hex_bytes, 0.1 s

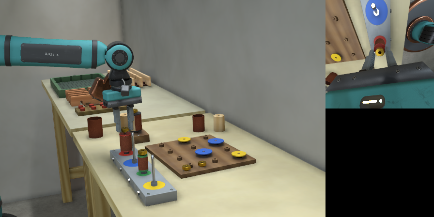R -140 401 1416, 1 100 0, -90 1 -44, 30. Camera 517, -1 24 97, 100 5 0

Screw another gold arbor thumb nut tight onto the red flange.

7FE80080080082353EBAB
